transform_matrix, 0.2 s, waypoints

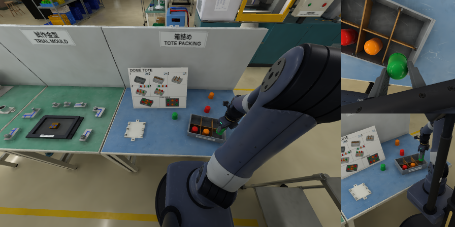R 350 -139 115, 0 0 -100, 43 -90 0, 38. Base. Camera 14 155 713, 59 2 -80, 3 -100 0
matrix: 0.902 0.431 -0.003 0.350 0.431 -0.902 0.002 -0.139 -0.002 -0.003 -1.000 0.115; gripper: 0.038
base: 0.000 0.000 0.000

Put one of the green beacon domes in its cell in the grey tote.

matrix: 0.902 0.431 -0.004 0.350 0.431 -0.902 0.002 -0.139 -0.002 -0.003 -1.000 0.114; gripper: 0.029
